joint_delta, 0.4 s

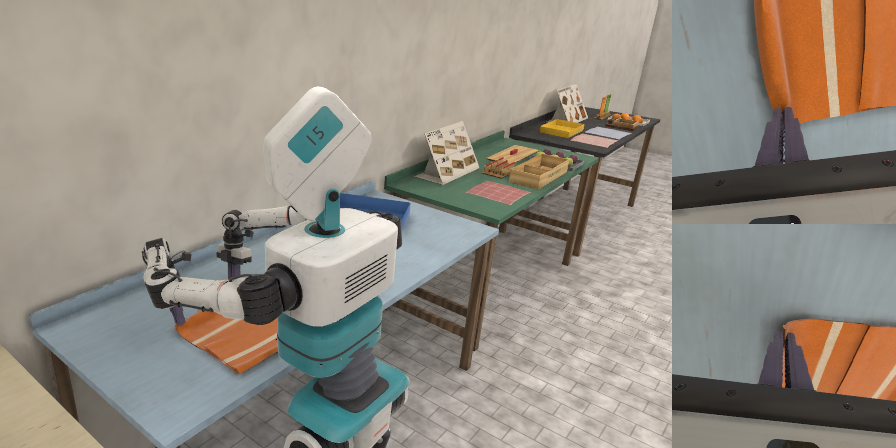R joints 81 14 -93 45 -82 82 -61, 582 -126 843, -12 13 -98, -99 -2 12, 5. L joints 76 12 -81 45 86 -86 -57, 579 104 842, -12 -14 -98, -99 -2 12, 3. Torso joints 377. Base. Camera -769 988 1880, 58 -71 -41, -77 -64 3

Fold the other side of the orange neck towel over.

R536562507629501515574499 L533544485599526482554501 B500500500
